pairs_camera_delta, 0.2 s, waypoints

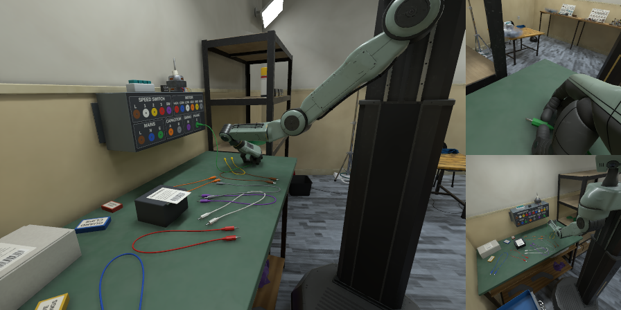R 109 44 1177, 4 74 68, 100 -2 -4, 0, tips 22 41 128, 25 66 130, 8 53 83, -14 49 74. Base. Camera 1173, -3 -96 -28

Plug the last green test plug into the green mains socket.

position x=+0 y=+0 z=+0 thumb thumb_x=+0 thumb_y=+1 thumb_z=+0 index index_x=+0 index_y=-2 index_z=+0 middle middle_x=+0 middle_y=+0 middle_z=-4 ring ring_x=+0 ring_y=+1 ring_z=-3 | base forward=+0 left=+0 turn_left=+0.0
